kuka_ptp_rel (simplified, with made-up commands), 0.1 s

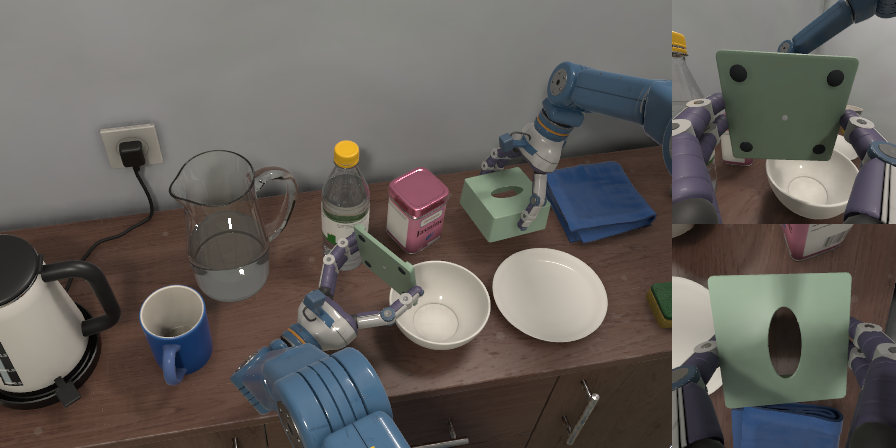R joints 111 29 49 13 -63 -15, 655 -410 87, 9 35 -93, 95 -31 -2, 107, tips 0 -63 146, 12 61 147, -12 61 147. L joints 97 -10 64 109 -94 -59, 621 -85 182, 8 -97 21, -100 -8 0, 107, tips 0 63 146, 12 -61 147, -12 -61 147. Torso joints 783. Camera 150 376 1074, 50 -40 -77, -62 -78 0

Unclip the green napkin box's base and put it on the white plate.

R: PTP_REL {A1 -1.56, A2 -0.50, A3 -1.44, A4 0.89, A5 2.09, A6 -1.90}
R: GRIP(92.3)
L: GRIP(92.5)
